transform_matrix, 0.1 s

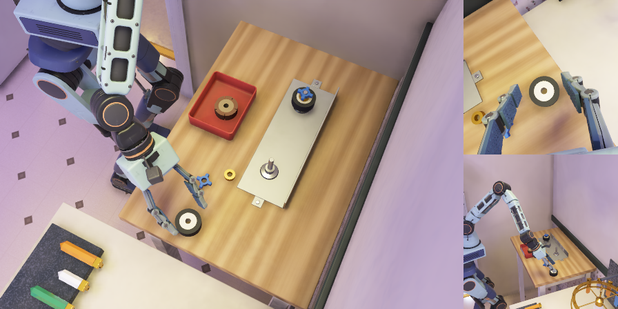R 418 -474 67, 49 -30 -82, -52 -85 0, 71. Camera 585 -753 985, -10 43 -90, 97 24 0
matrix: 0.698 -0.522 0.491 0.418 -0.427 -0.853 -0.300 -0.474 0.575 0.000 -0.818 0.067; gripper: 0.071

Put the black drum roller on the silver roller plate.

matrix: 0.698 -0.522 0.491 0.418 -0.427 -0.853 -0.301 -0.474 0.575 0.000 -0.818 0.061; gripper: 0.076
